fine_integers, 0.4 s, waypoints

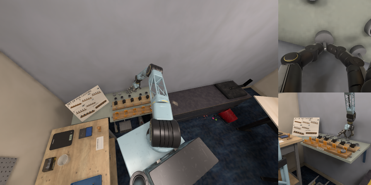R 865 -215 911, 19 13 -97, -13 99 10, 6, tips 0 -15 176, 30 121 160, 0 14 178, -30 123 158. Base. Camera 6 168 2049, 54 -28 -79, -47 -89 0
86511,-21540,91118,-1738,29334,1697,596,0,-1481,17627,3034,12148,15991,0,1444,17842,-3034,12335,15828,0,0,0

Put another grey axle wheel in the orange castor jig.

86506,-21555,91965,-1732,29320,1676,0,0,-593,17273,3034,11948,16191,0,97,17317,-3034,11935,16128,-4,0,-6
